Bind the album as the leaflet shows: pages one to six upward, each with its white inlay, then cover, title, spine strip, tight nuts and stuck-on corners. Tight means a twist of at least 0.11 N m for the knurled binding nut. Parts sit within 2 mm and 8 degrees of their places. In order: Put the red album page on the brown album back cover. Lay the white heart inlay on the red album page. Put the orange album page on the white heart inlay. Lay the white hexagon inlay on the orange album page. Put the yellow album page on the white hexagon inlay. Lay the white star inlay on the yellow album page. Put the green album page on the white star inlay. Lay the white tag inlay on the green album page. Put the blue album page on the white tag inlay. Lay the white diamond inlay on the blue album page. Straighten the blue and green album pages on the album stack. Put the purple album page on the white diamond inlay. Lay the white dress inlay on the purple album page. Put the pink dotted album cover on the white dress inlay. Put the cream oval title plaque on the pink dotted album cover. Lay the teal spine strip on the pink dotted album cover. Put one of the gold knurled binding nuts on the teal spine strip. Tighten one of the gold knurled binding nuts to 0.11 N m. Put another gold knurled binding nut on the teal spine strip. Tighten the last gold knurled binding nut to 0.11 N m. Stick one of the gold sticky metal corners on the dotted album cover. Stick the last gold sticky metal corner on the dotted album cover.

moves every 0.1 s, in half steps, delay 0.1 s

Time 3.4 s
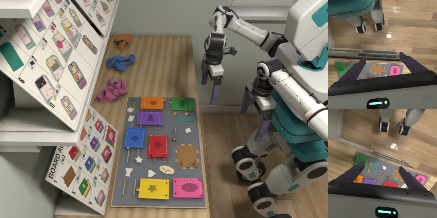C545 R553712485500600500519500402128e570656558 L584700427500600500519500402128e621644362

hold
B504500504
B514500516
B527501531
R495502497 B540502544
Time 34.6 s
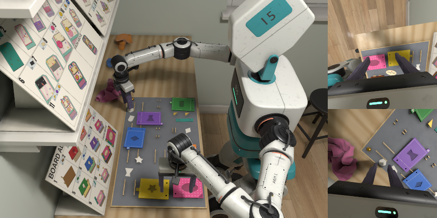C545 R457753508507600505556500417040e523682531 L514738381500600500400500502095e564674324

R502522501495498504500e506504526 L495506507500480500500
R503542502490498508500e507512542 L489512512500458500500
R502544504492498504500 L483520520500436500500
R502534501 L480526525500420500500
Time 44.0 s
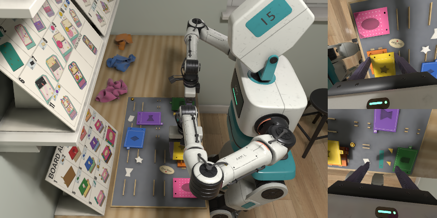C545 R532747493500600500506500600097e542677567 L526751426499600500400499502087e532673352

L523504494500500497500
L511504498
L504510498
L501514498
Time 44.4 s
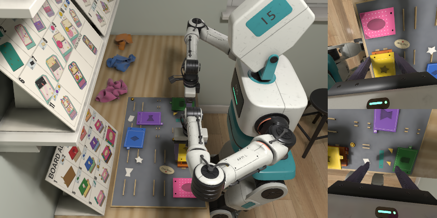C545 R532747493500600500506500600097e542677567 L529752425500600500400500502087e532673351

R500500500 L500510500
hold
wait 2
L500502500
L502504501
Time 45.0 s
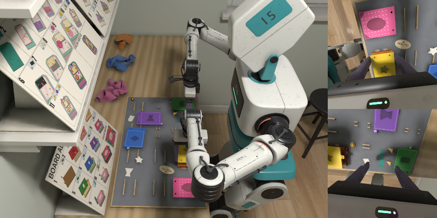C545 R532747493500600500506500600097e542677567 L529754425500600500400500502087e532674351

L502506501
L500504500
hold
hold
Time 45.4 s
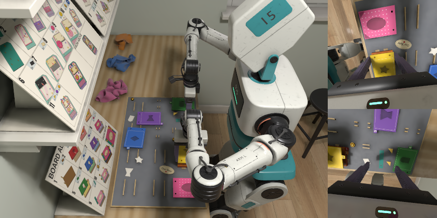C545 R532747493500600500506500600097e542677567 L529755425500600500400500502087e532674352

L500508500
L500516500
L500520500
L500518500
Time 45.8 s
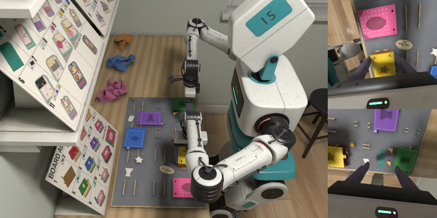C545 R532747493500600500506500600097e542677567 L529758425500600500400500502087e532676352

L500514500
L499508502
L499504502
L500502500500500500510
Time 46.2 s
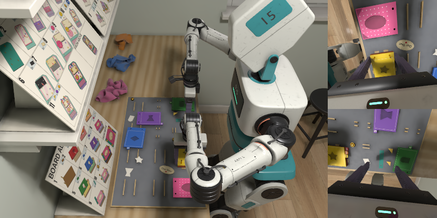C545 R532747493500600500506500600097e542677567 L529760426500600500400500502087e531677352

hold
hold
hold
hold
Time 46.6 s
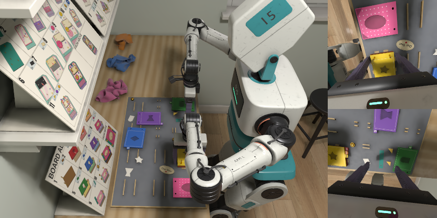C545 R532747493500600500506500600097e542677567 L529760426500600500400500502097e531677352

hold
R508500520501500498500 L500486500
R516502543504500498500 L500470500
R526504567506500499500 L500456500
R530508582508500499500e566502556 L493452500500502500460
